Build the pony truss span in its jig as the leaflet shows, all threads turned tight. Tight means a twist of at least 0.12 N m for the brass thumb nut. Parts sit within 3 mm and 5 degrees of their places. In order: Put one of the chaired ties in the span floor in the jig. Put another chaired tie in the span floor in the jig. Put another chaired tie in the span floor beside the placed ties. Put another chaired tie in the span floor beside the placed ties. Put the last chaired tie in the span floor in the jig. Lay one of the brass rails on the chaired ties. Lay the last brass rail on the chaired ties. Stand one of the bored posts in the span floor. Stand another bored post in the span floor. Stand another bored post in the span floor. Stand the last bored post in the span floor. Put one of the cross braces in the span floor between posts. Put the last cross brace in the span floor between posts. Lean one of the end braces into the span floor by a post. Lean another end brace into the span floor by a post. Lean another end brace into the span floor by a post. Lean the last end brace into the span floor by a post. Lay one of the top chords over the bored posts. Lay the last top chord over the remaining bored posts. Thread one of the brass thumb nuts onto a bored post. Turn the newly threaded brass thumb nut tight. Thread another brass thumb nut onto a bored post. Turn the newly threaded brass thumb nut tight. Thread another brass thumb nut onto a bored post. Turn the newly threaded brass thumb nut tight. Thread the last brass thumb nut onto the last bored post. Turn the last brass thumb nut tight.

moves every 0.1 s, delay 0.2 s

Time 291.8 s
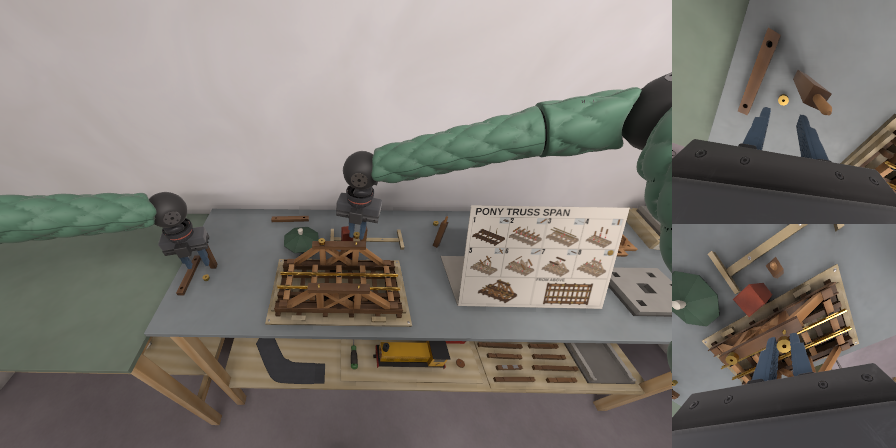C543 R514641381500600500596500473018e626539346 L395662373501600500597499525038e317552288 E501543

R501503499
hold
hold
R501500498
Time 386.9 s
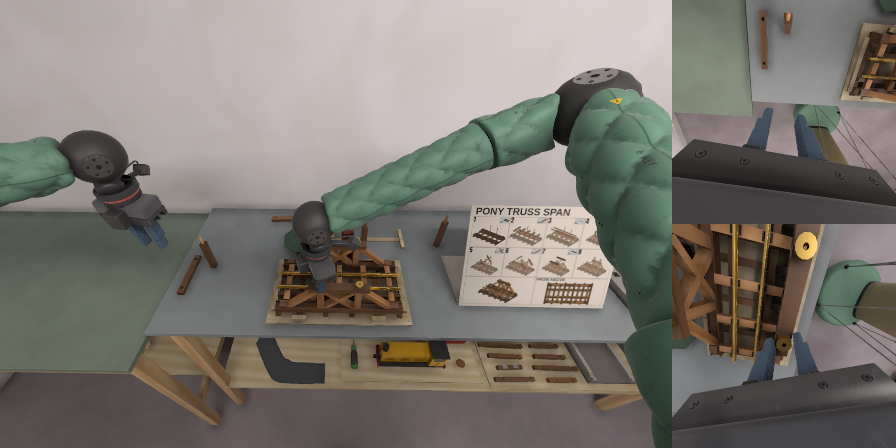C543 R489646344500600500558500418025e603539356 L397613350500600500598500482032e308545260 E501543

R501498498500444500500
R501499499500443500500e493494502
R501501498500444500500 Le501504505
R501498499500445500500
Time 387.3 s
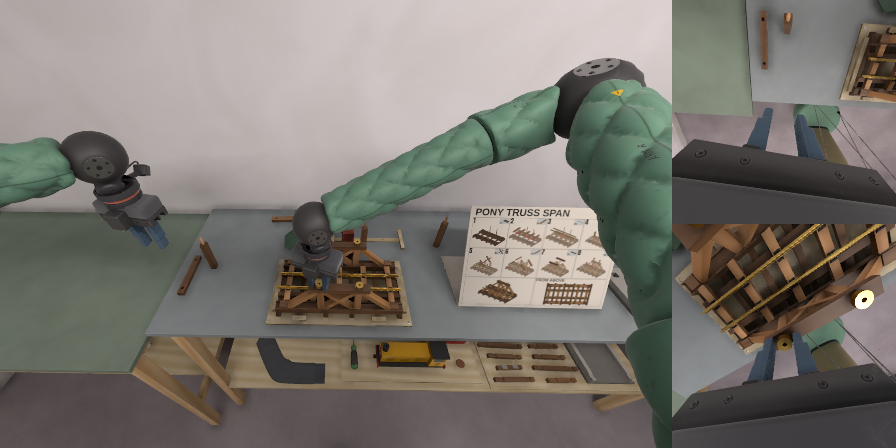C543 R489647344500600500599500486025e601537357 L397614350500600500598500482032e308545261 E501543

R501498499500445500500e494495501
R501498499500443500500
R501499499500444500500
R501499499500444500500e494497501
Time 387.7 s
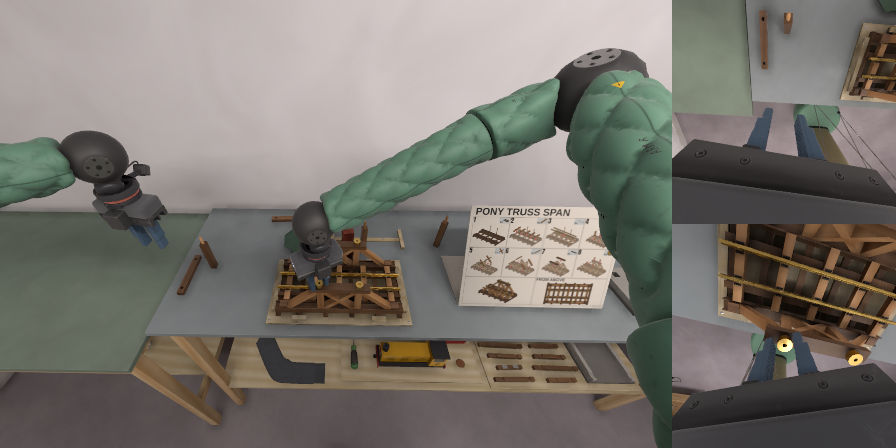C543 R489647344500600500578500562025e600533357 L397614350500600500598500482032e308546260 E501543

R501498499500449500500
R501498499500466500500
R501499498
hold
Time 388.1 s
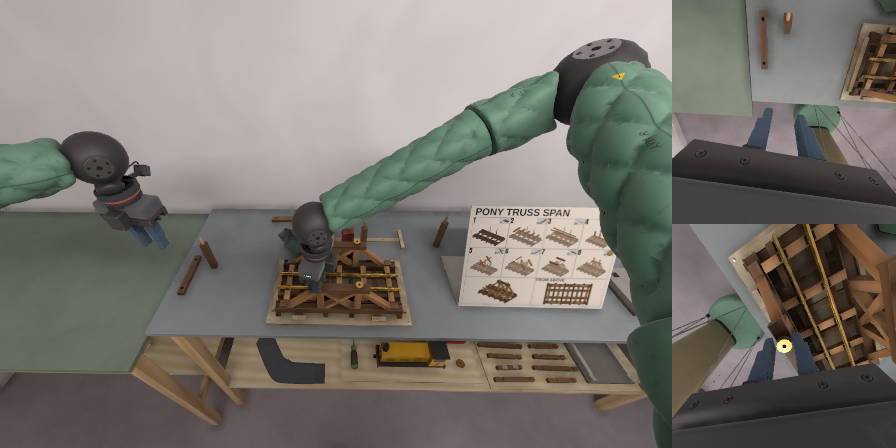C543 R489647344500600500513500599025e599531357 L397614350500600500598500482032e308546260 E501543

R501499499500500500474
R501499499
hold
hold
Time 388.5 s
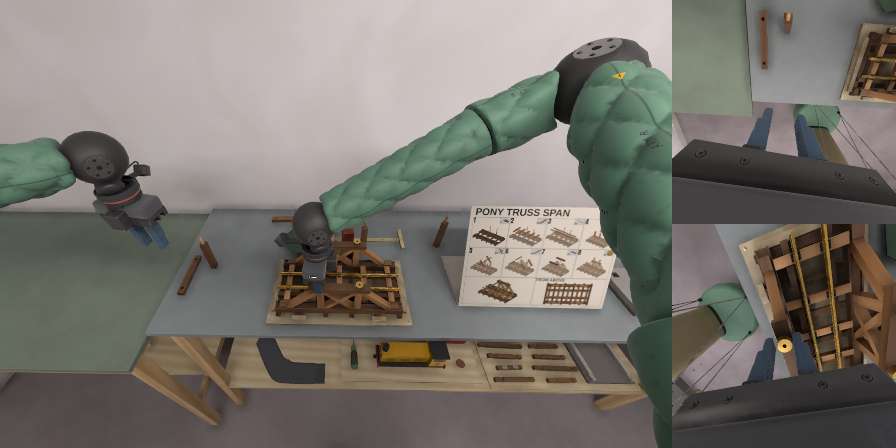C543 R489647344500600500509500600019e599531357 L397614350500600500598500482032e308546260 E501543

R501499498500504500500
R501499498500523500500e498504501
R501499498500543501500
R501499498500554501500e501509501
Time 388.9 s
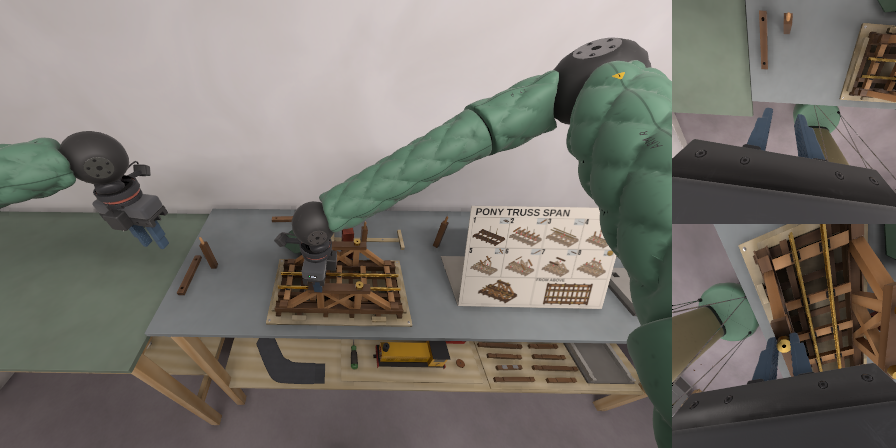C543 R489647344501600500515500599018e599531356 L397614350500600500598500482032e308546260 E501543

R501499498500556500500
R501499498500556500500
R501499498500556500500e501511501
R501499498500556500500
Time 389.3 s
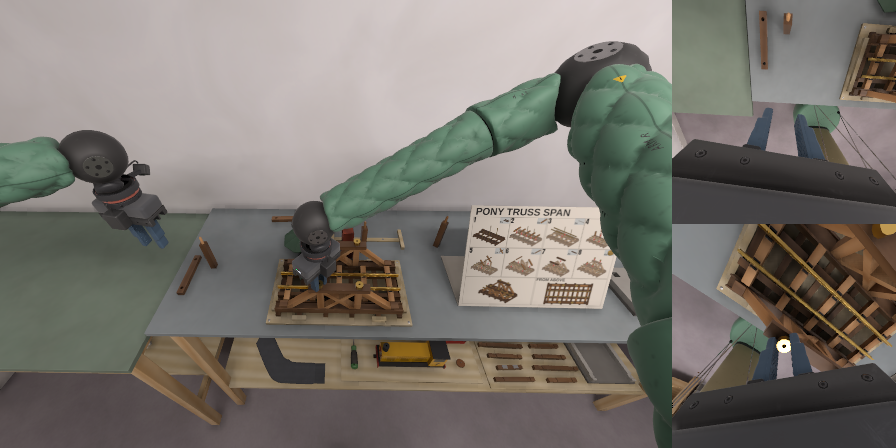C543 R489646344500600500579500561017e600534356 L397613350500600500598500482032e308546260 E501543

R500499498501557500500
R500499498501557500500e500510502
R500499498500557500500
R500499498500557501500e501512501
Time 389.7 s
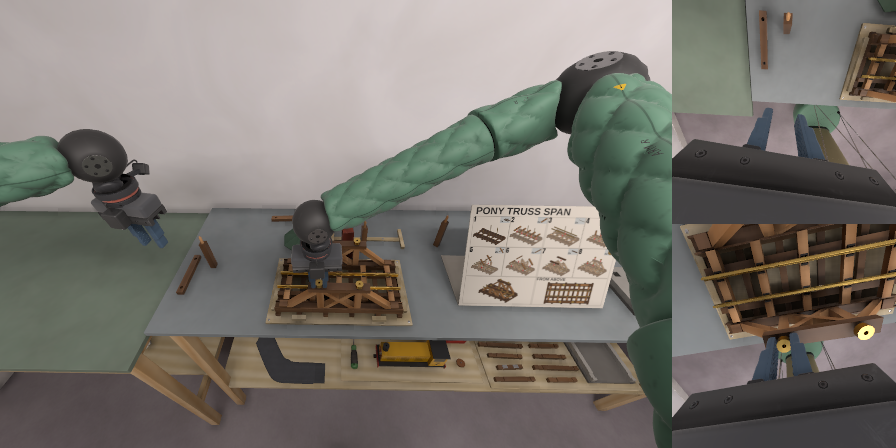C543 R489646345501600501599500484018e602536356 L397613350500600500598500482032e308546260 E501543

R500499498500556501500
R500499498500557501500e502511501
R499499498500556501500
R499499498500558501500
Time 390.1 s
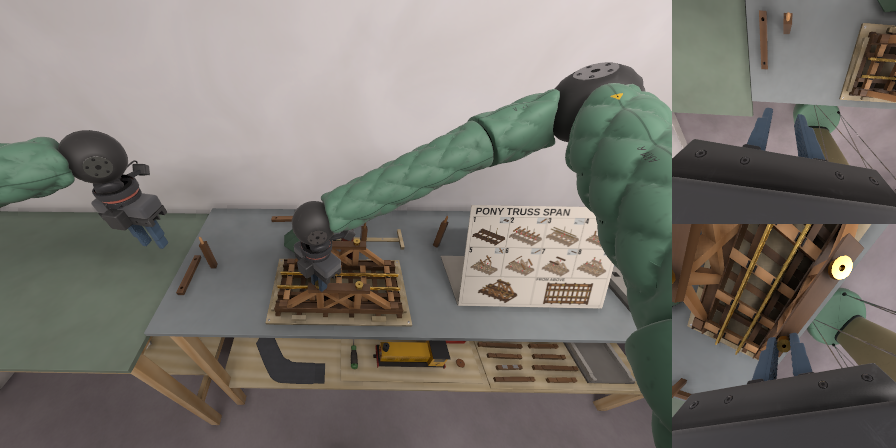C543 R489646344501600500556500417017e603540356 L397613350500600500598500482032e308546260 E501543

R499499498501558501500e502514500
R499499499501557501500 Le502499507
R499499499500556501500
R499499499500557501500
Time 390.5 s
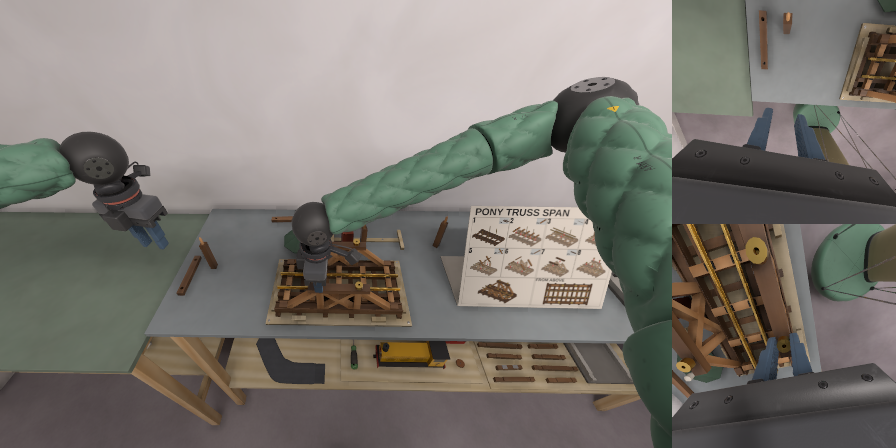C543 R489646344501600500477501403018e604543356 L397613350500600500598500483032e308546260 E501543

R500499499501557501500e502514500
R499499499501556501500
R500499499501556501500e502514499
R500499499501556501500 Le502500506
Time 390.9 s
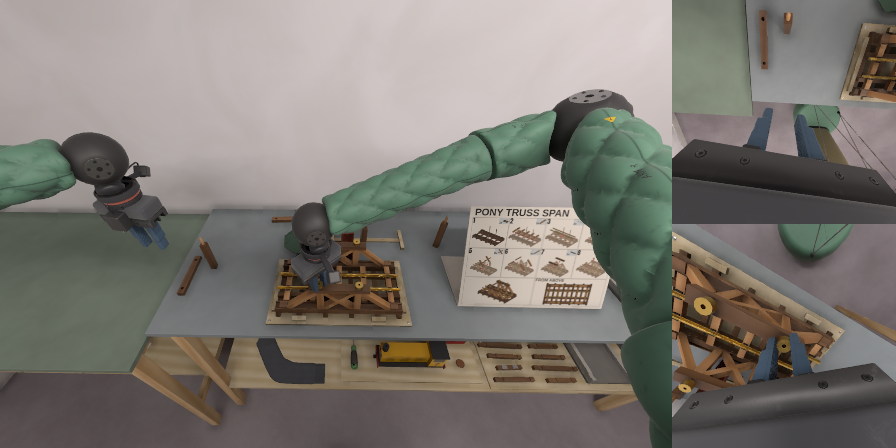C543 R489648344501600500413501451017e606550356 L397615350500600500598500482032e308546260 E501543

R500499499501557501500
R500499499501557501500
R500499499500557501500e503517499
R500499499500556501500
